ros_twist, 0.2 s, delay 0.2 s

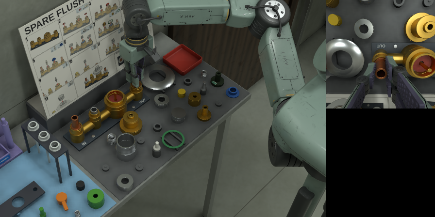R 721 73 93, 0 0 -100, -3 100 0, 17. Camera -95 815 1246, 45 -47 -76, -70 -72 4

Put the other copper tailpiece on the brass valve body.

twist: {linear: {x: 0.000, y: 0.000, z: 0.000}, angular: {x: 0.00, y: 0.00, z: 0.00}}
gripper: {position: 0.032}
